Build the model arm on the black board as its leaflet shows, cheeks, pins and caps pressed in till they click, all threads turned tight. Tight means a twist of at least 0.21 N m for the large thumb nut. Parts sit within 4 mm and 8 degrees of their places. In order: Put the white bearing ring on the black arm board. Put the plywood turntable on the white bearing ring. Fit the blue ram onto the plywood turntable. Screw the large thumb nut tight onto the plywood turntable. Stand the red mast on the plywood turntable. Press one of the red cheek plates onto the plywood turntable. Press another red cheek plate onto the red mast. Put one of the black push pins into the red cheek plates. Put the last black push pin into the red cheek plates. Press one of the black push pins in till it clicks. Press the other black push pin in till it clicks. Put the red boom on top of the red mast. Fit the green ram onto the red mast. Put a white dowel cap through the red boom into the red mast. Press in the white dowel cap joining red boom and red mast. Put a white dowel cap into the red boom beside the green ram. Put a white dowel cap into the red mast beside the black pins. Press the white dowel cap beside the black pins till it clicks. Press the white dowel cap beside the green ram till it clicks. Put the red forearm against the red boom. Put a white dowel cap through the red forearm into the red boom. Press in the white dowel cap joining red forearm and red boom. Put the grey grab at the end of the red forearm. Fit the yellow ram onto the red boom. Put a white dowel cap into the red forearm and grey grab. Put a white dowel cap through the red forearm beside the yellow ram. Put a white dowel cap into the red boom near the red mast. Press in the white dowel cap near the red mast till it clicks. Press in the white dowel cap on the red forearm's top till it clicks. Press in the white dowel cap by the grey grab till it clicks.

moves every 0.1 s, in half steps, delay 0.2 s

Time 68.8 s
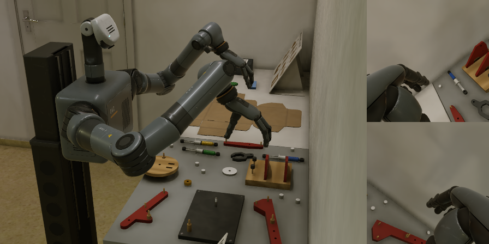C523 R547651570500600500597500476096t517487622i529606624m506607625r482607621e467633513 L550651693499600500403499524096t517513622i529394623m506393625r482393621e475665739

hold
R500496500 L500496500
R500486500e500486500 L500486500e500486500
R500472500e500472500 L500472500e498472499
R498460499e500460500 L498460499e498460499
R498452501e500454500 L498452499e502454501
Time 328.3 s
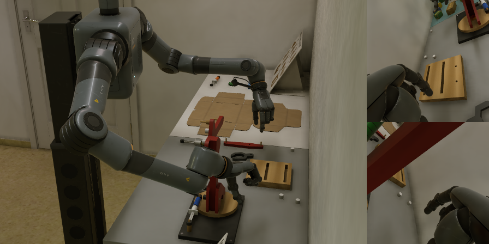C523 R547687553542591498568470567048t517502623i527590625m506544575r487541567e441613504 L573687671499600500470500595033t517488623i527420625m506456575r487460567e487635724

hold
hold
hold
Li500499500
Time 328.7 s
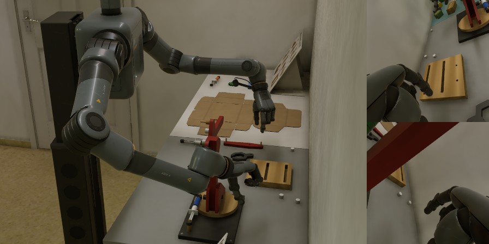C523 R547687553541591498568471567048t517502623i527590625m506544575r487541567e441613504 L574687671499600499470500595033t517488623i527420625m506456575r487460567e486635724

Lt500503501i500495501m500500506
Lt500511501i501487501m500494524
Lt500519500i502481500m500470544
Lt500520498i502482498m500446541
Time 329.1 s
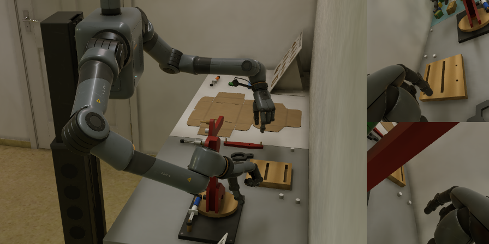C523 R548687553541591498568471567048t517502623i527590625m506544575r487541567e441613504 L574688671499600499470500595037t517490624i527417626m506457578r487460567e486635724

Lt501514498i501487497m500448524
Lm500464506
Lt500503499m500483500
hold
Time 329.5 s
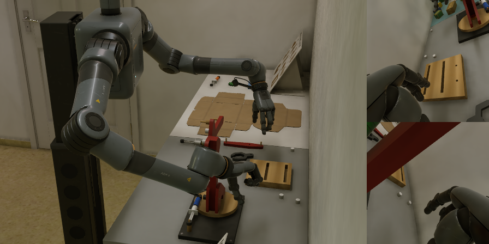C523 R548687553541591498568471567048t517502623i527590625m506544575r487541567e441613504 L574687671499600500470500595094t517511622i529397624m506404625r487460567e486635724

hold
hold
R500496500 Lt500497501i500501500m500501500
R497480495501506498500 L496506505500504500500t500488502i499506501m500506500
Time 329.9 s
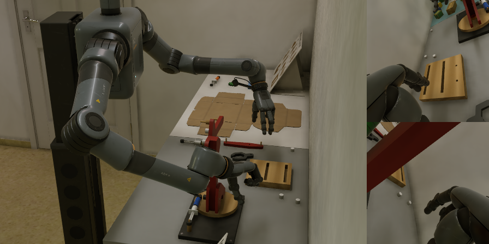C523 R548687553541591498568471567048t517502623i527590625m506544575r487541567e441613504 L574687671499600499470500595096t517513622i529395624m506393625r487460567e486635724

R495458490501512496500 L494512513500508500500t500482502i499511501m500512500
R491438487501518498500 L490516518500510500500i499509500m500512500
R492424485502522501500 L487518521500512500500t500490500m500512500
R492434485499518502500 L486522525500516500500t500490500i499506499m500512500
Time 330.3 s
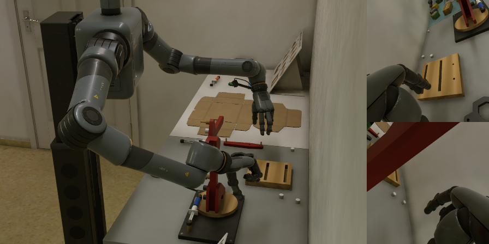C523 R547681551542590496572469563048t517502623i527590625m506544575r487541567e440609502 L573689673499600500474500596079t517499624i528406626m506401625r487460567e486635724

R491454489498512501500 L485524529500518500500t500487500i499508499m500512500
R494474494499508502500 L484526533500518500500i499509500m500512500
R499490498 L483526535500520500500t500497500i499510500m500510500
R501496498 L481526536500522500500t500499500i500505500m500505500
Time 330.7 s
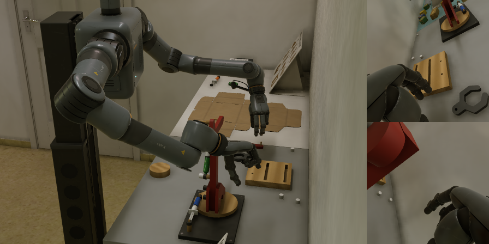C523 R545668548541591490579470554048t517502623i527590625m506544575r487541567e441590499 L569694679499600500486500599054t517486624i527415625m506416625r487460567e486635725

L481524536500522500500t500498500i500505500m500504500
L481524536499520502500t500499499i500502499
L483526535499520502500t501489498i500507499m500507499r500500498
L485530529500520500500t500498500i500502500m500501500r500500501
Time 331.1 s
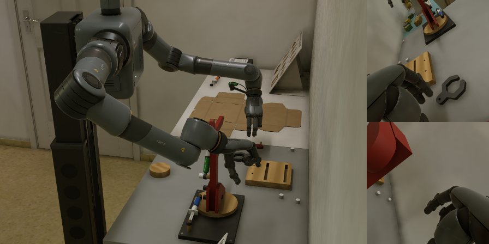C523 R545667548540591490580471553048t517502623i527590625m506544575r487541567e441587499 L565701688499600499504501600042t517482624i526423625m506425625r487460567e485634727

L487532523502518501500t500501500m500499500r500500501
L490530520502514501500r500500501
L491526516500512500500
L495520511500510500500
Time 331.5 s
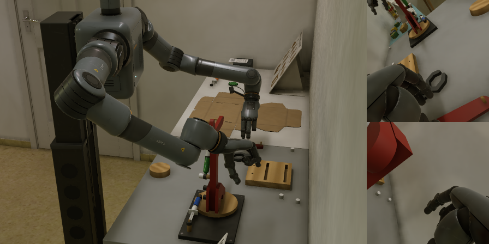C523 R545667548540591490580471553048t517502623i527590625m506544575r487541567e441587499 L562708694499600500517501599038t517480623i526425625m506426624r487460567e487634725

R500500500 L495516509500506500500
L496510505500504500500
hold
L500500500
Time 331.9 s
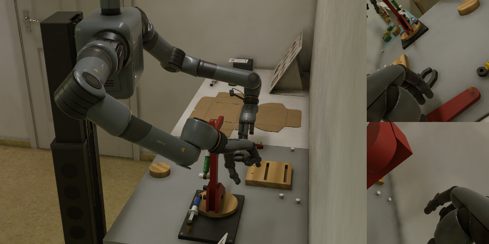C523 R545667548540591490580471553048t517502623i527590625m506544575r487541567e441587499 L560711696499600499523501597039t517481623i526425625m506425625r487460567e488634724

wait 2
L500516500t500497500i500502500m500501500
L500534500t500491499i500505499m500504499r500500498
L500534500502500499500t500496500i500502500m500502500r500500499
L500526500t500501500r500500501
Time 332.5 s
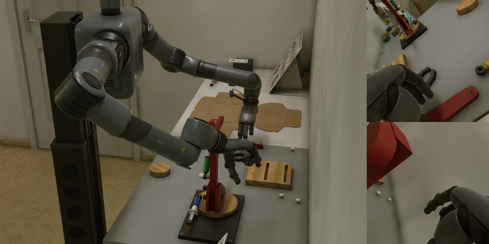C523 R545667548540591490580471553048t517502623i527590625m506544575r487541567e441587499 L560714696499600499523501597037t517480623i526426625m506426624r487460567e489635722

L498514499500500500500r500500501
L500504500
hold
hold
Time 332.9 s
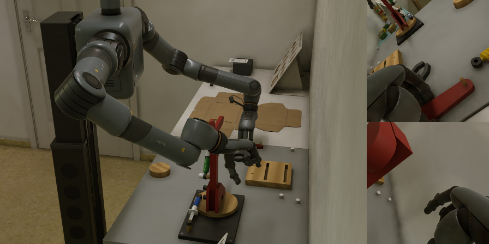C523 R545667548540591490580471553048t517502623i527590625m506544575r487541567e441587499 L560719696499600500523500597035t517479623i526427625m506427624r487460567e490635720

Lt500498500i500503500m500503500
L499502502t500496500i499505500m500505500
Li499505500
L500498500t500496500i499506500m500505500
Lt500500501i499506500m500501500
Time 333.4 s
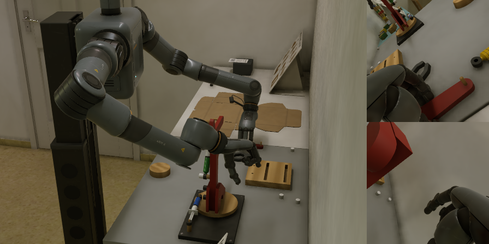C523 R545667548540591490580471553048t517502623i527590625m506544575r487541567e441587499 L560719696499600500523500597029t517477623i526431625m506431625r487460567e490635720

Li500501500
Lt501489497i500504498m500504498r500500499
Lt502477493i499509496m500510496r500500497
Lt503471490i499513496m500513495
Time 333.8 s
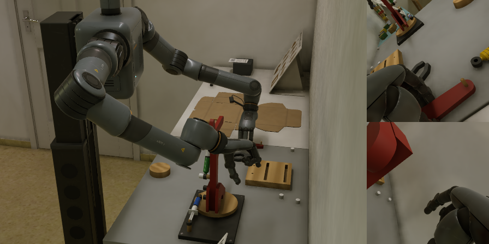C523 R545667548540591490580471553048t517502623i527590625m506544575r487541567e441587499 L560719696499600500523500597028t517477624i525434625m506432625r487460567e490635720

Lt502474491i499514496r500500497
Lt503474491i499515496m500514495r500500497
Lr500500497
L500496500r500500497
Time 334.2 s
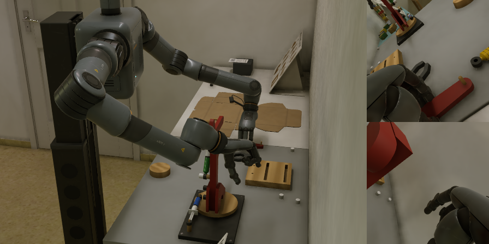C523 R545667548540591490580471553048t517502623i527590625m506544575r487541567e441587499 L560719696499600500523500597023t517473623i525434625m506433624r487460563e490635720

L500476500
L497454497499500496500r500499497
L488438479497502482500
L475426459494506471500
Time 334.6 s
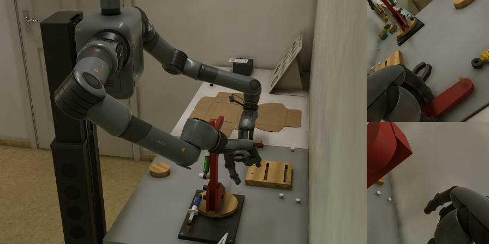C523 R545667548540591490580471553048t517502623i527590625m506544575r487541567e441587499 L561716696499600500523500597023t517474623i525434625m506433624r487460560e490635722

L461426436495508463500r500499498
L451430416495508456500
L443436405495508455500
L438440403493508454500
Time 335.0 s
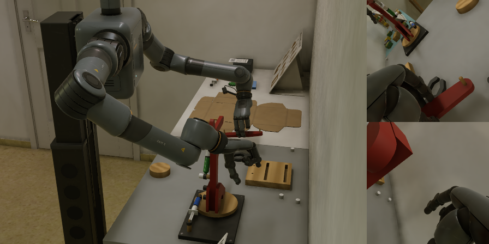C523 R545667548540591490580471553048t517502623i527590625m506544575r487541567e441587499 L556701687519598497526498596023t517474623i525434625m506433624r487458557e474635732

L431444405492508451500
L425446410491506449500
L420448413487506448500
L417450416484504445500
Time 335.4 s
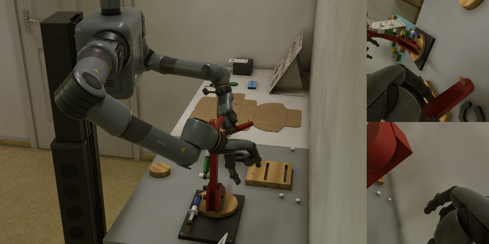C523 R545667548540591490580471553048t517502623i527590625m506544575r487541567e441587499 L542685664556582491530491595023t517474623i525434625m506433624r487458556e447636736

L416452418481502446500
L416456418479502447500e395480474
L420460413475502446500e413476475
L424464407473504446500
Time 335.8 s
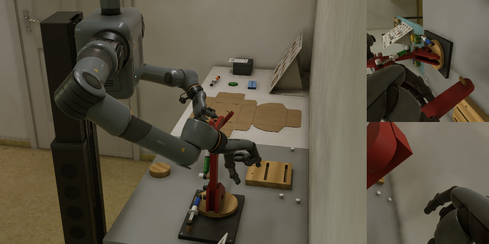C523 R545667548540591490580471553048t517502623i527590625m506544575r487541567e441587499 L527674647581556482528490595023t517474623i525434625m506433624r487458556e426637730

L455474415474504448500
L493486422477502451500
L519494445485502468500
L532500472495502488500
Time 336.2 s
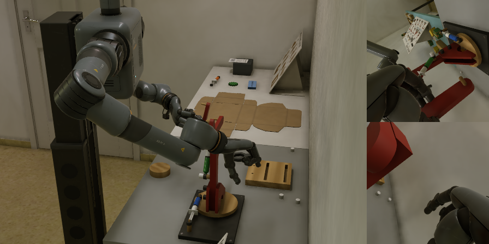C523 R545667548540591490580471553048t517502623i527590625m506544575r487541567e441587499 L513664628595516474527498596023t517474623i525434625m506433624r487458556e412635723

L526504491
L511502497500502500500
L502500499
hold
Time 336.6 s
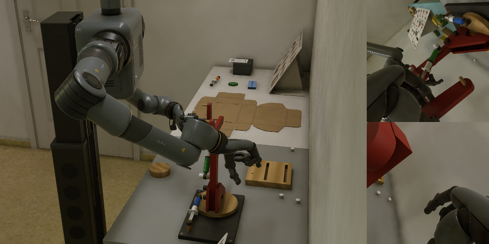C523 R545667548540591490580471553048t517502623i527590625m506544575r487541567e441587499 L518663620596500473527500596023t517474623i525434625m506433624r487458556e418642718

hold
hold
L504500501
L509500499
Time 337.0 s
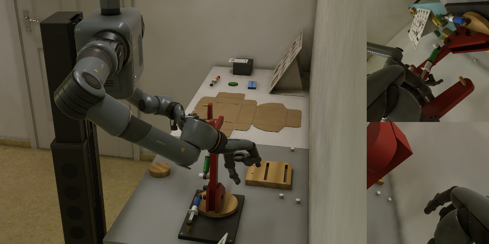C523 R545667548540591490580471553048t517502623i527590625m506544575r487541567e441587499 L518663620596500473527500596023t517474623i525434625m506433624r487458556e418642718

L509500499
L507500498
L504502499
L504500499
